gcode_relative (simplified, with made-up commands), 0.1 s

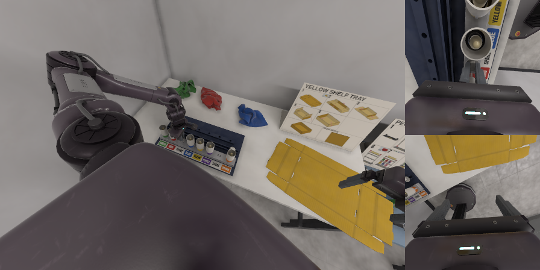R 452 -239 1140, 0 0 -100, 0 -100 0, 110. L 315 418 881, 0 0 -100, -93 -36 0, 11. Base. Head 44 57. Camera 105 50 1541, 39 38 -84, 69 -72 0

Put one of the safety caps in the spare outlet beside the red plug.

T2 G91 G1 X0.1 Y0.1 Z-2.0 A0.0 B0.0 C0.0 S0.0
